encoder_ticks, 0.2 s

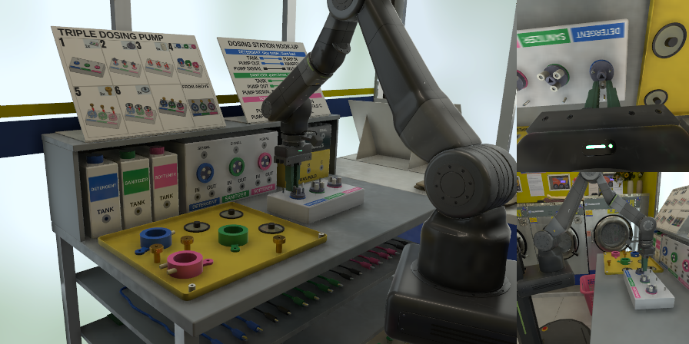R joints 29 47 79 0 54 -8, 505 -318 80, 0 0 -100, 35 94 0, 12. Torso joints 468. Base. Camera 93 826 418, 40 -88 -24, -91 -42 1
2374,2584,2949,2047,2660,1958,12,468,0,0,2048

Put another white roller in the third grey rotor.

2372,2583,2956,2043,2649,1961,26,468,0,0,2048
